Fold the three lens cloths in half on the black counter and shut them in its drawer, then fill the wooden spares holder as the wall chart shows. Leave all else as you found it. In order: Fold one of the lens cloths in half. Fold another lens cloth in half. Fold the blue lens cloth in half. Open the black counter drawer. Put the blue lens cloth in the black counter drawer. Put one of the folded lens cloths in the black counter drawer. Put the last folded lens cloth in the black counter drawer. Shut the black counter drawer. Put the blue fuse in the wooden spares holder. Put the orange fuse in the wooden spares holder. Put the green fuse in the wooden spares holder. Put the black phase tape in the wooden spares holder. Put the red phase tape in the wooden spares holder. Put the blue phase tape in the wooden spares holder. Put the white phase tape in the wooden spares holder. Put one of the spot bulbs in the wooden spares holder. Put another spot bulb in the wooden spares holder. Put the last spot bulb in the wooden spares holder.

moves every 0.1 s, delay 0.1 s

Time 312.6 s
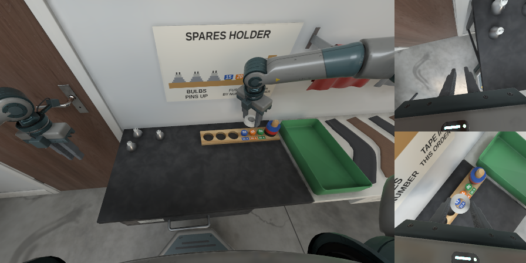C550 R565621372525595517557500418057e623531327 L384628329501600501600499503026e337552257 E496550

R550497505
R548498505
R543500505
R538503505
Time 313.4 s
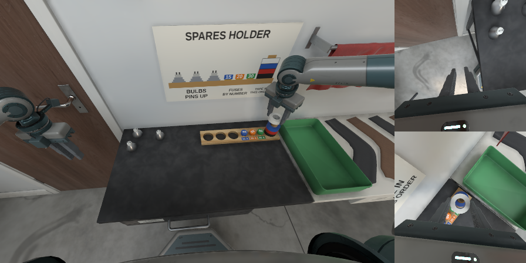C550 R593622376525595517557500418057e640534312 L384628329501600501600499503026e337552257 E496550

R506501500
hold
R501499499
hold
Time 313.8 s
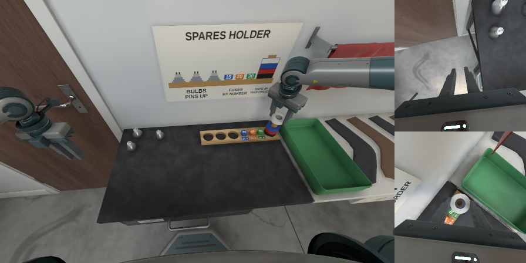C550 R596623376525595517557500418057e641535311 L384628329501600501600499503026e337552257 E496550

hold
hold
hold
hold
R499500499
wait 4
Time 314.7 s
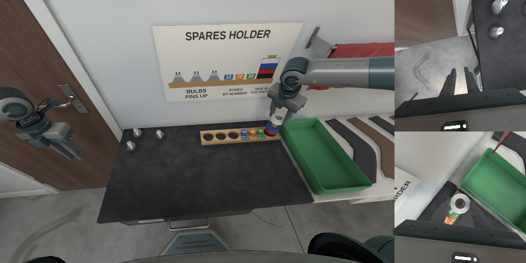C550 R596623376525595517557500418057e641535311 L384628329501600501600499503026e337552257 E496550

R501500499
R501502499
R501504500
R500505500
hold
R500501499
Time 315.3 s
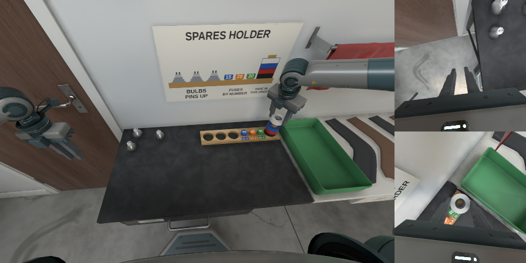C550 R596625377525595517557500418057e641536311 L384628329501600501600499503026e337552257 E496550

hold
hold
R501500499
R501502499
R501504499
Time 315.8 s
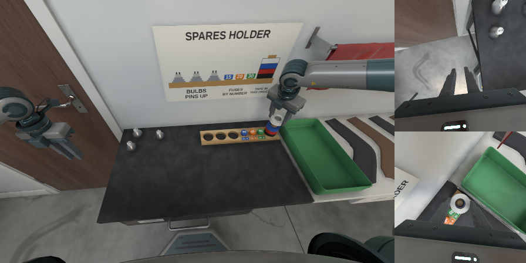C550 R596625377525595517557500418057e641536312 L384628329501600501600499503026e337552257 E496550

R500505499
R500505499
R500505499
R501505499
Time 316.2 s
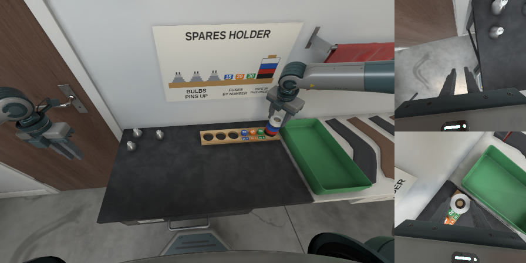C550 R596627376525595517557500418057e641537312 L384628329501600501600499503026e337552257 E496550

R501505499
R501505499
R500505499
R500505500
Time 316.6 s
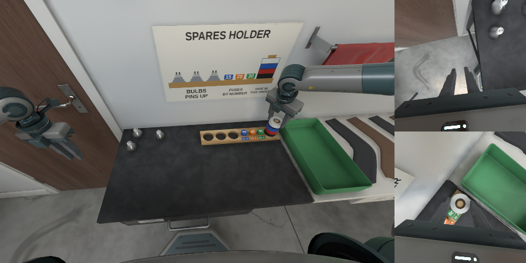C550 R596629377525595517557500418057e641538312 L384628329501600501600499503026e337552257 E496550

R500505500
R500505499
R501505499
R501504499
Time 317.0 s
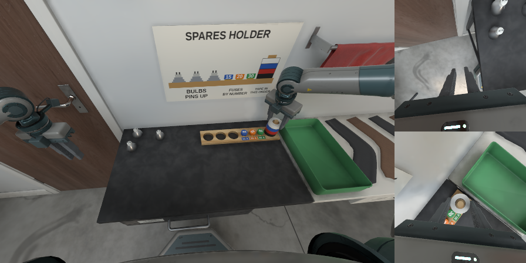C550 R596631377525595517557500418057e640539313 L384628329501600501600499503026e337552257 E496550

R500499499
hold
hold
R501499499
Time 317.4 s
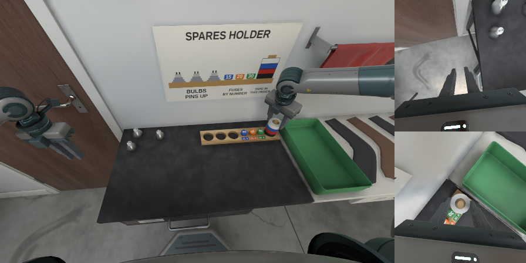C550 R596631377525595517557500418057e640539313 L384628329501600501600499503026e337552257 E496550

hold
hold
R501499499500500500520
hold
hold
